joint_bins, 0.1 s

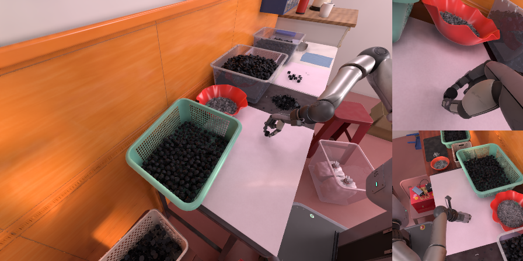R joints 123 51 56 137 54 72 -47, 448 -80 39, 20 32 -93, 85 -53 0, 7, tips 12 25 104, 13 53 105, 6 37 59, -8 35 52. Torso joints 545. Camera 410 498 556, 40 -58 -71, -82 -57 0

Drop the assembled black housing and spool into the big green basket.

129 129 128 129 129 128 128 0 128 128 128 128 128 128 128 128 128 128 128 128 128
